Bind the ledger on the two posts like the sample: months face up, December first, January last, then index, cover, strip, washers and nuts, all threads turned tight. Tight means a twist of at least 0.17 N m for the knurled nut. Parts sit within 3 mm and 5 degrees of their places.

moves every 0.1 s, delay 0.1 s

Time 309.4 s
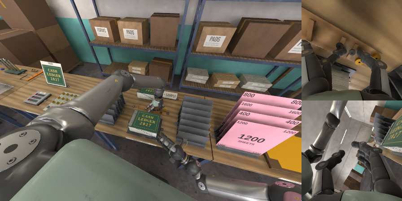C548 R514640304423459550489584553033t500473646i523509646m500523647r477523647e609611242 L514683383500600500598500519026t500523645i523399631m500479646r477400632e465570342

hold
hold
Lt500496500m500504500
Lt500496500m500504500
Lt500496500m500504500
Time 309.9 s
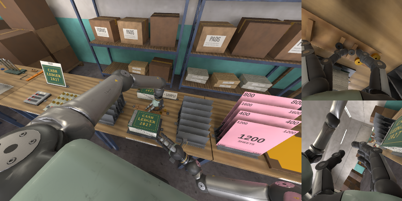C548 R513640304423459550489584553033t500473646i523509646m500523647r477523647e609611242 L514683383501600500598499519019t500520645i523400632m500484646r477401632e465570342

Lt500495500m500504500
L498501498t500499500m500500501
Lt500498499i500499499m500503499r500498498
Lr500499499
Lt500497499i500501500m500504499
Lr500499499
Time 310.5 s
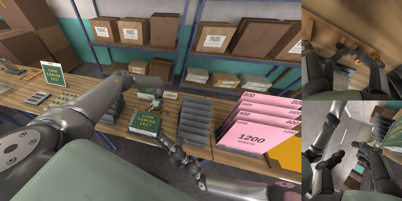C548 R513640304423459550489584553033t500473646i523509646m500523647r477523647e609611242 L514683383501600500598499519015t500519645i523401632m500486646r477402633e465570342

hold
hold
Li500497497m500503499r500499499
hold
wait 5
L498497498
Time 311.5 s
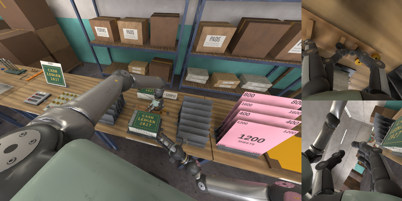C548 R513640304423459550489584553033t500473646i523509646m500523647r477523647e609611242 L514683383501600500598499519015t500519645i523406637m500487646r477405636e465570342

L498492499
L497480500
L495468500
L490458501
L486454500
